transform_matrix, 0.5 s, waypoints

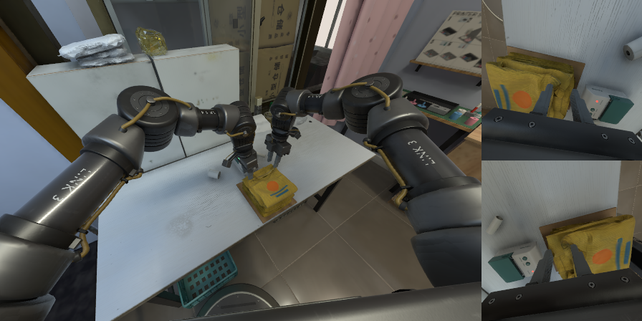R 624 -202 123, -11 9 -99, -91 -42 6, 35. L 567 -80 123, -1 -14 -99, 91 40 -6, 34. Base. Camera 131 -8 651, 70 -7 -71, -9 -100 0
right matrix: 0.409 -0.906 -0.107 0.624 -0.904 -0.418 0.091 -0.202 -0.127 0.059 -0.990 0.123; gripper: 0.035
left matrix: -0.406 0.914 -0.006 0.567 0.905 0.402 -0.140 -0.080 -0.126 -0.062 -0.990 0.123; gripper: 0.034
base: 0.000 0.000 0.000

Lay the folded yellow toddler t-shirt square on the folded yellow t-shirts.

right matrix: 0.403 -0.910 -0.099 0.616 -0.902 -0.413 0.129 -0.205 -0.159 0.038 -0.987 0.142
left matrix: -0.404 0.914 0.033 0.560 0.901 0.404 -0.156 -0.082 -0.156 -0.034 -0.987 0.142
base: 0.000 0.000 -0.001
